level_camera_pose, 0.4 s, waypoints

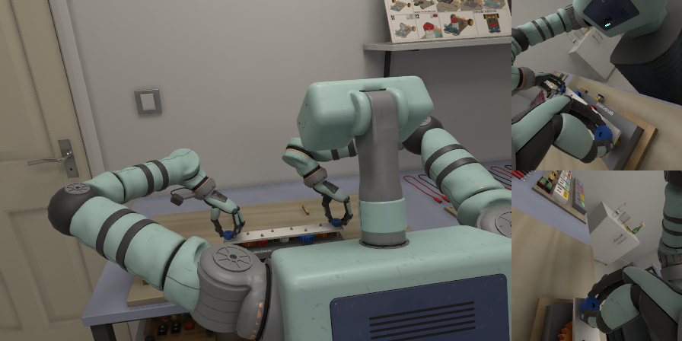R 186 459 804, 0 100 0, 86 0 -51, 17, tips 14 25 104, 20 54 104, 4 55 105. L -98 459 767, 0 100 0, -99 0 14, 17, tips 15 -24 104, 20 -54 105, 5 -54 104. Base. Camera 1382, -2 36 93, 100 6 0
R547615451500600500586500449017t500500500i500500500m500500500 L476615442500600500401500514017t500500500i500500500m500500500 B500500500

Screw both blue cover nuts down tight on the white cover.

R547614451500600500586500448002t508519493i498492497m500489495 L476615442500600500401500487021t500501500i500497500m500498500
